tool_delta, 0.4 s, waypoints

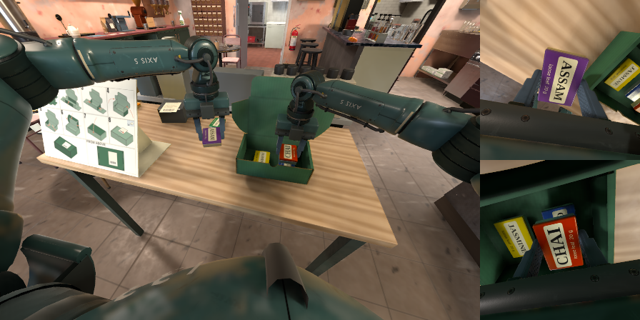R 160 342 407, -2 100 0, 98 2 -21, 54. L -86 277 408, -1 100 -1, 99 1 14, 54. Base. Head 11 43. Camera 410, 0 68 73, 100 0 0

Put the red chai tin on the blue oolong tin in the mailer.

R502499527500500500495 L500500500500500500495 B500500500
